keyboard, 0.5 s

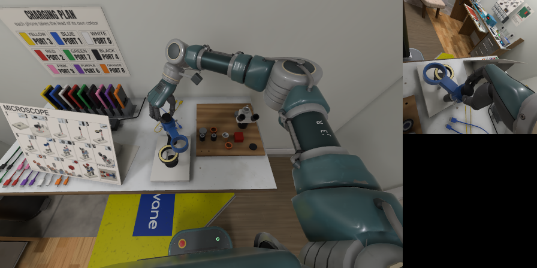R -136 431 388, -1 100 -1, -75 -2 -66, 25, tips 15 24 124, 24 64 126, 6 64 125, -10 42 56, -22 42 51. Base. Head -6 55. Camera 638, 0 81 58, 100 0 0

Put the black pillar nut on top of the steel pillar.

> w1 e20 x13 thumb -2 -20 6 index 2 10 4 middle 0 8 4
